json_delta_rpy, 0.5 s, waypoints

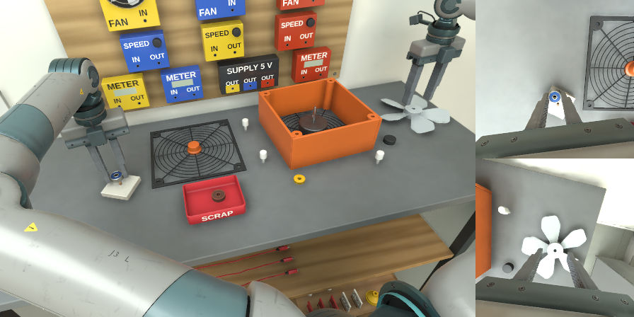R 651 -323 63, 0 0 -100, 5 -100 0, 63. L 616 538 29, 0 0 -100, 15 -99 0, 31. Base. Camera 3 355 546, 74 -15 -66, -24 -97 -5

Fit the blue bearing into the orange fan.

{"right": {"position": {"x": -0.1, "y": 0.2, "z": 0.2}}, "left": {"position": {"x": 6.0, "y": -75.3, "z": 51.0}, "rotation": {"roll": -0.1, "pitch": 0.0, "yaw": -0.5}, "grip": 0.00}, "base": {"forward": -0.1, "left": 0.1, "turn_left": 0.0}}
